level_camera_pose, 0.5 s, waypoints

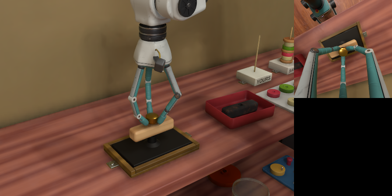R 11 434 751, 0 100 0, -94 0 35, 26, tips 0 -19 199, 16 10 199, -18 11 199. Camera 526, 0 45 89, 100 0 0
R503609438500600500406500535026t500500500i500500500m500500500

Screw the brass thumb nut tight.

R503609438500600500498500600011t500508498i487491495m514489495
